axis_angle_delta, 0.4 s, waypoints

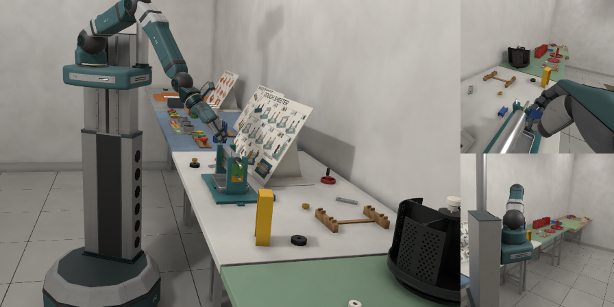R 358 661 1053, -25 48 -84, 89 46 0, 18, tips 15 30 124, 21 63 125, 5 63 125. Base. Camera 1757 1017 1389, -94 -22 -26, -24 97 6

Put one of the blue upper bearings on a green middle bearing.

position: 0.7 2.6 0.8; rotation: 0.24 -0.61 0.76 0.7; gripper: 0.3; thumb: 0.1 1.7 -0.5; index: 0.0 -1.1 -0.4; middle: 0.0 -0.6 -0.2
base: 0.0 0.0 0.0
